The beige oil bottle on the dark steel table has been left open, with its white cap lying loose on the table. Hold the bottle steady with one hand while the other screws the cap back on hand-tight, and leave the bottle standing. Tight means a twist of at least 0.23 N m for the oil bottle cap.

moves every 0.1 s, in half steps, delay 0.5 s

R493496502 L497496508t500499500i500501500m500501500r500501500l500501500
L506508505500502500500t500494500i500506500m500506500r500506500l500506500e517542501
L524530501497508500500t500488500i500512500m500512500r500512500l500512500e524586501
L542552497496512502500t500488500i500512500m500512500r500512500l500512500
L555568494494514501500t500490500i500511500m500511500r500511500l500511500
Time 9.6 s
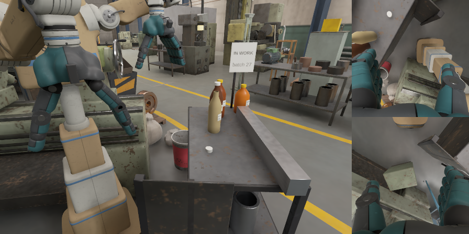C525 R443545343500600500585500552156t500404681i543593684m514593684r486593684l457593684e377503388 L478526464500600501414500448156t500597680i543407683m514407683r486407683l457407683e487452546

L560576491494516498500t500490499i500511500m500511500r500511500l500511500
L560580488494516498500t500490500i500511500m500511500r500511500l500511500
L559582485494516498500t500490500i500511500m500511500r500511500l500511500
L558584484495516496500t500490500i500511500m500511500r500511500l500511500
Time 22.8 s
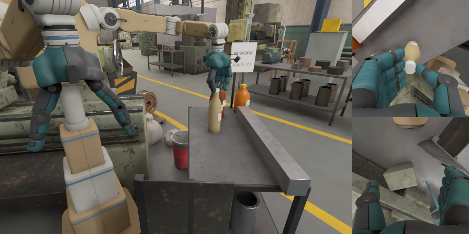C525 R443545343500600500585500552156t500404681i543593684m514593684r486593684l457593684e376504388 L548564492504600504440505420025t500527680i543476683m514476683r486476683l457476683e489488551

L495494504
hold
hold
hold
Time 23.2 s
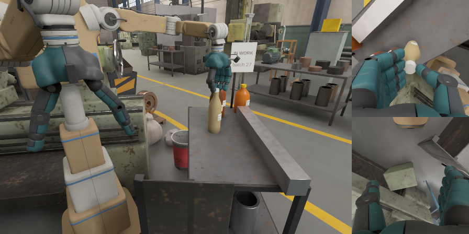C525 R443545343500600500585500552156t500404681i543593684m514593684r486593684l457593684e376504388 L547565492504600504440505420025t500527680i543476683m514476683r486476683l457476683e489489551

L495496504
hold
hold
L496494505
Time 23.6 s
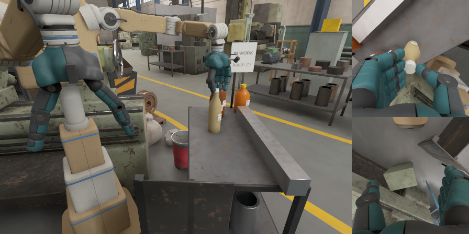C525 R443545343500600500585500552156t500404681i543593684m514593684r486593684l457593684e377503388 L547565492503600504440505420025t500527680i543476683m514476683r486476683l457476683e489489551

L498490503501500498500
R493496502 L499490502
L500494497
L498496499500500500500
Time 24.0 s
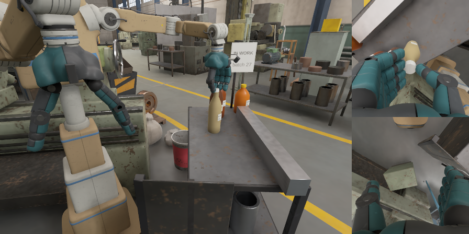C525 R443545343500600500585500552156t500404681i543593684m514593684r486593684l457593684e376504388 L547565492504600504440505420025t500527680i543476683m514476683r486476683l457476683e489489551

L498498503
L496500505
L495502504
L495504504
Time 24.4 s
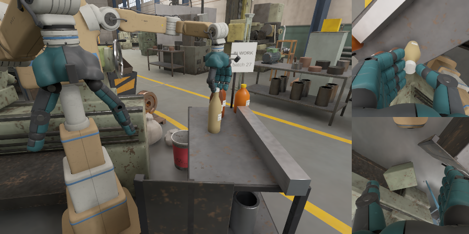C525 R443545343500600500585500552156t500404681i543593684m514593684r486593684l457593684e376504388 L548564491504600504440506420025t500527680i543476683m514476683r486476683l457476683e489490551

L495504504
L495506504
L495506504
L495504504
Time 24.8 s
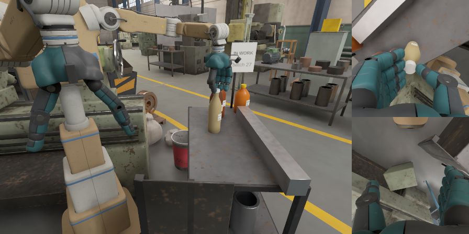C525 R443545343500600500585500552156t500404681i543593684m514593684r486593684l457593684e376504388 L548565491504600505440506420024t500527680i543476683m514476683r486476683l457476683e489491550

L495494504
hold
hold
hold
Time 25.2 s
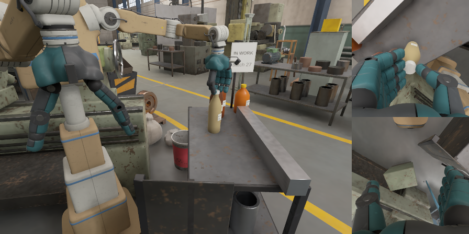C525 R442545343500600500585500552156t500404681i543593684m514593684r486593684l457593684e376504388 L548567491504600505440506420024t500527680i543477683m514477683r486477683l457477683e489493550

hold
L495496504
L496496505t500495499i500502499m500503499r500503499l500502499
Lt500501500i500501500m500501500r500501500l500501500
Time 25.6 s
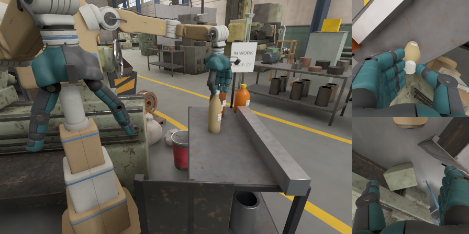C525 R443545343500600500585500552156t500404681i543593684m514593684r486593684l457593684e376504388 L548567491504600505440506420024t500527680i543477683m514477683r486477683l457477683e489493550

Li500499500m500499500r500499500l500499500
Lt500501500i500498500m500498500r500498500l500498500
Lt500502500i500497500m500497500r500497500l500497500
Lt500503500i500497500m500497500r500497500l500497500
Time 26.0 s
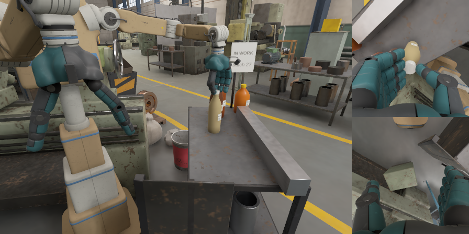C525 R443545343500600500585500552156t500404681i543593684m514593684r486593684l457593684e376504388 L548567491504600505440506420025t500527680i543476683m514476683r486476683l457477683e489493550

Lt500508500i500493500m500492500r500492500l500493500
hold
Lt500505500i500495500m500495500r500495500l500495500
hold
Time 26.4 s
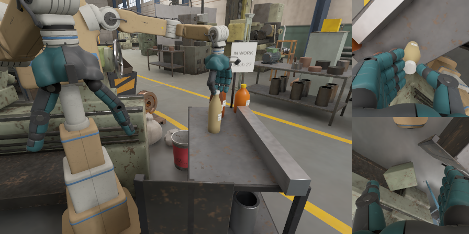C525 R443545343500600500585500552156t500404681i543593684m514593684r486593684l457593684e376504388 L548567491504600505440506420030t500529680i543474683m514474683r486474683l457474683e489493550

Rt500505500i500495500m500495500r500495500l500495500 L496484502t500505500i500495500m500495500r500495500l500495500
Rt500511500i500489500m500489500r500489500l500489500 L496464502t500510500i500490500m500490500r500490500l500490500
Rt500511500i500489500m500489500r500489500l500489500 L486450499498496506500t500515500i500486500m500486500r500486500l500486500
Rt500510499i500489500m500489500r500489500l500489500 L466450494493492515500t500518500i500483500m500483500r500483500l500483500
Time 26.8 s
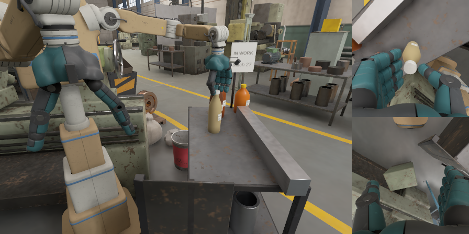C525 R443545343500600500585500552156t500404681i543593684m514593684r486593684l457593684e376504388 L548567491504600505440506420042t500535680i543468683m514468683r486468683l457468683e489493550

Rt500509499i500489500m500489500r500489500l500489500 L447458487491488526500t500518500i500484500m500484500r500484500l500484500
Rt500510499i500489499m500489499r500489499l500489499 L431466482488484536500
Rt500510499i500490499m500490499r500490499l500490499 L424466477484482543500
Rt500510500i500489500m500489500r500489500l500489500 L424460474483484545500
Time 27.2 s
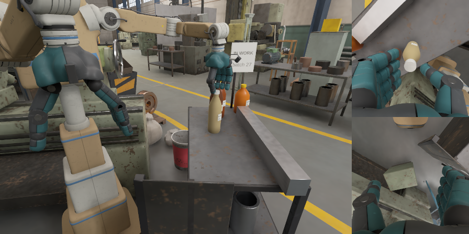C525 R443545343500600500585500552145t500413681i543583684m514583684r486583684l457583684e376504388 L548562491502600504441505419059t500543680i543458683m514458683r486458683l457458683e490488550

Rt500511500i500488500m500488500r500488500l500488500 L425454473483486545500
Rt500511500i500488500m500488500r500488500l500488500 L428448473482488544500
Rt500511500i500488500m500488500r500488500l500488500 L431444472482490544500
Rt500511500i500488500m500488500r500488500l500488500 L432442473482492547500
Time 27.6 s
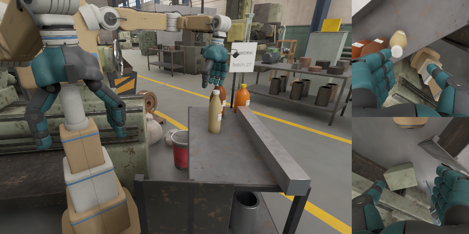C525 R443545343500600500585500552120t500424681i543570683m514570683r486570683l457570683e376504388 L534554486478597495452484414090t500558680i543443683m514443683r486443683l457443683e490484550

Rt500511500i500488500m500488500r500488500l500488500 L435444473480494545500
Rt500511500i500488500m500488500r500488500l500488500 L438448473480494545500
Rt500511500i500488500m500488500r500488500l500488500 L441452475480496545500
Rt500511500i500495500m500495500r500495500l500495500 L444454475480496545500
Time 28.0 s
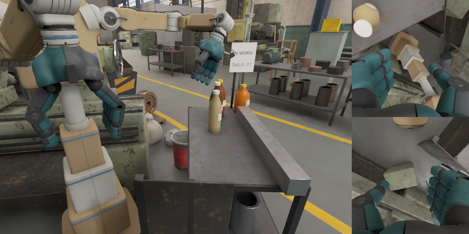C525 R443545343500600500585500552095t500435681i543556684m514556684r486556684l457556684e376504388 L520544479449584480470461413092t500560680i543443683m514443683r486443683l457443683e491484549

Rt500512500i500495500m500495500r500495500l500495500 L448458476480498545500
Rt500507500i500499500m500499500r500499500l500499500 L450462480480498545500
Rt500504499i500496499m500496499r500496499l500496499 L453466479482498547500
Rt500502500i500498500m500498500r500498500l500498500 L455470480482500547500
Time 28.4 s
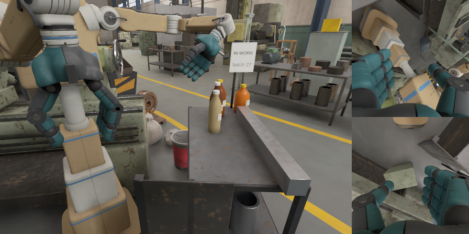C525 R443545343500600500585500552066t500448681i543540684m514540684r486540684l457540684e376504388 L506532471424556466493441420092t500560680i543443683m514443683r486443683l457443683e491489548

Rt500502500i500499500m500499500r500499500l500499500 L458474483482500547500
Rt500508499i500497500m500497500r500497500l500497500 L459478484482500547500
Rt500502500i500501500m500501500r500501500l500501500 L464484485483502545500
Rt500503500i500499500m500499500r500499500l500499500 L465486486485502546500
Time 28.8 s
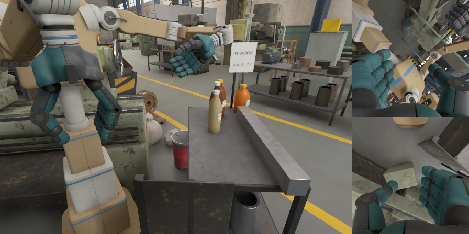C525 R443545343500600500585500552056t500455681i543537684m514537684r486537684l457537684e376504388 L497524467413528460513433427092t500560680i543443683m514443683r486443683l457443683e490499546

Ri500501500m500501500r500501500l500501500 L470486487485502546500
L474488491486502545500
L481488495484504543500
L487490497484504543500
